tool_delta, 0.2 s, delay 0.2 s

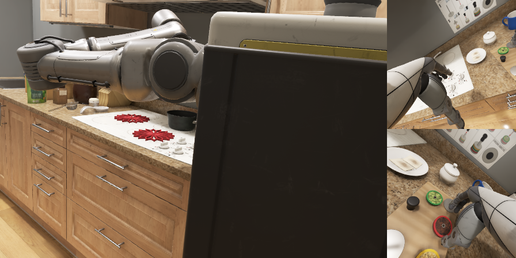R 356 370 977, 0 100 0, 64 0 77, 67, tips 12 9 134, 26 92 135, 6 92 135, -11 44 71. L -17 148 1022, 0 100 0, -46 0 -89, 104, tips 9 10 133, 25 -112 135, 6 -113 135, -11 -113 131. Base. Camera 424, 3 25 97, 99 -10 0

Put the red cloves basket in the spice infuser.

R498499531500500500501t500500500i500500500m500500500r500500500 L500500500500500500500 B500500500
